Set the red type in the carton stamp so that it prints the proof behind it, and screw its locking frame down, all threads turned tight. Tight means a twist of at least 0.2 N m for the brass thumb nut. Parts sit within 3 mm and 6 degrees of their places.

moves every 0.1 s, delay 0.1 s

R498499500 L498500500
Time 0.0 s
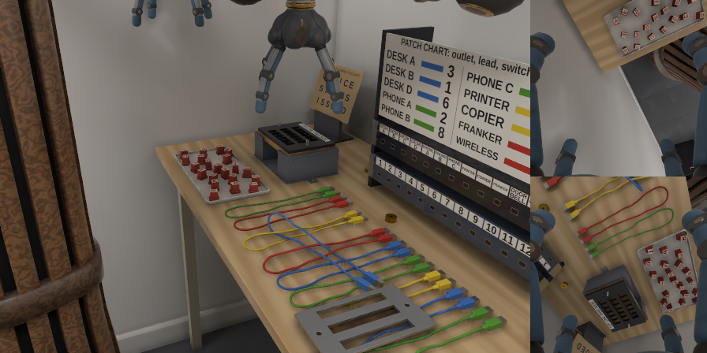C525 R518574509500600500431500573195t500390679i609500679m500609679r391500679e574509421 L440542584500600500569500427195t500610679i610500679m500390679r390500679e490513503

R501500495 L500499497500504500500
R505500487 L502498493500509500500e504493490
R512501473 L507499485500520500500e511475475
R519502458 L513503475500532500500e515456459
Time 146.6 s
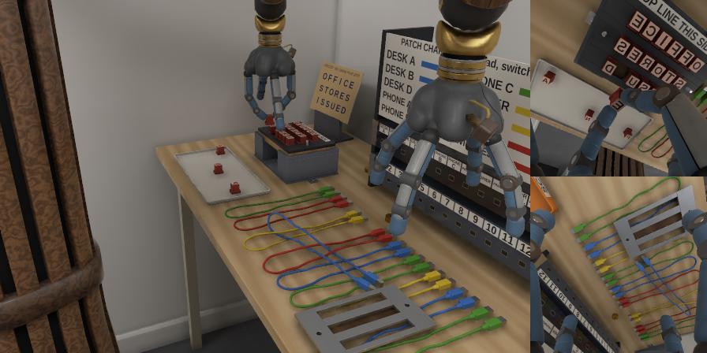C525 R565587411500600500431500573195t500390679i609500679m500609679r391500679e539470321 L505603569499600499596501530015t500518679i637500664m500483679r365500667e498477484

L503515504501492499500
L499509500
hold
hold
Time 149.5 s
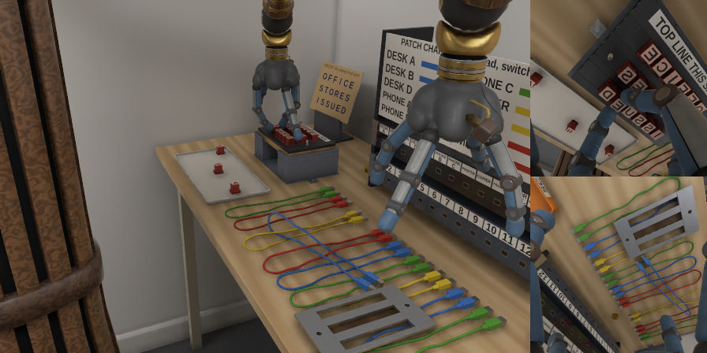C525 R565587411500600500431500573195t500391679i640500663m500609679r360500663e539470321 L507612571500600500591500541015t500517678i637500664m500483679r365500667e498482486

R488502497500502499500t500512500m500488500 Lt500501500m500499500r499500500
R480505494500504499500t500510500m500489500e499491499 L498499499m500499500
R473508491500506500500t500507500m500489500e501486500 L497498499t500502499m500498499r501500501
R470511491500507500500t500505500m500489500e500490500 L498491500t500502500m500498500
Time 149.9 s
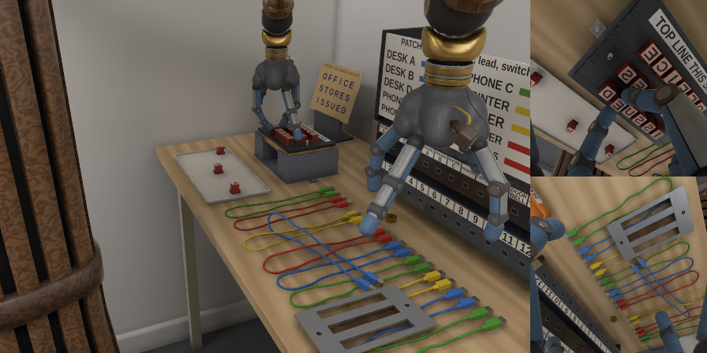C525 R559589409501600500435500576172t500404679i645500658m500595679r355500658e537469320 L507611571500600500591500541017t500519679i637500664m500482679r365500667e498482486

R470515491500507500500t500505500m500489500e498499498 L496481500500501500500i501500499m500497500r499500499
R472519491500507500500t500506500m500489500e496508496 L485469499500507500500i505500496r494500495e501480492
R475522491500507500500t500508500m500489500e500509501 L470463497500514500500i507500495r491500493e501474491
R479525493500507500500t500508500m500489500e500515501 L456466495500521500500r492500493
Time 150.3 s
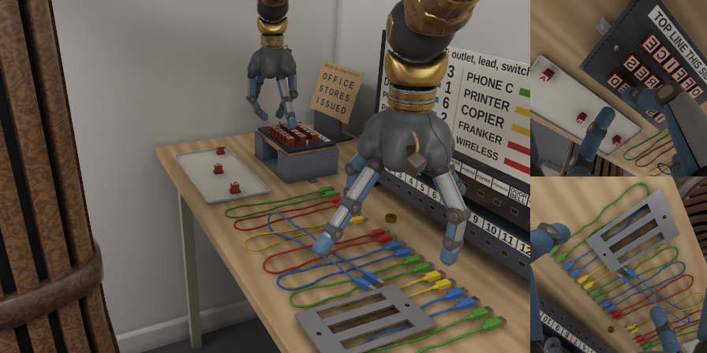C525 R547597405501600500444500583151t500411679i646500658m500582679r354500658e535469318 L503602571500600500594500534022t500520679i640500662m500479679r362500664e498477483

R482528495500507500500t500508500m500490500e497523499 L446474494499526500500i504500497r495500495
R486531496500507500500t500508500m500496500e502523504 L440480495499528500500r497500497
R491532497500507500500t500508500m500496500e506519506 L439483495500529501500
R494532499500507500500t500508500e502525505 L440486495500529501500i501500499r498500499
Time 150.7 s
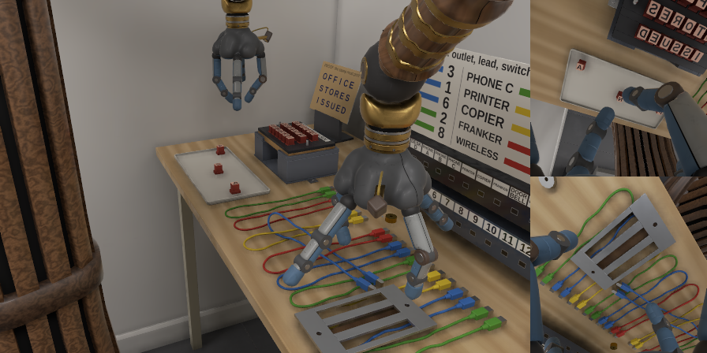C525 R541610403501600500453500588130t500422679i646500658m500572679r354500658e535477318 L480590568501600500600499495022t500521679i645500658m500479679r355500658e498470480

R496531499500506500500t500499500m500495500e496529502 L443488494500528501500
R498526499t500511499i497500502m500479497r503500502e495526502 L450491495500524501500
R498520499500502500500t500504500i500500499m500500499r500500499e498519504 L459494496499520501500
R499514500t500501500i501500499m500504500r499500499e501512504 L472496498499512500500
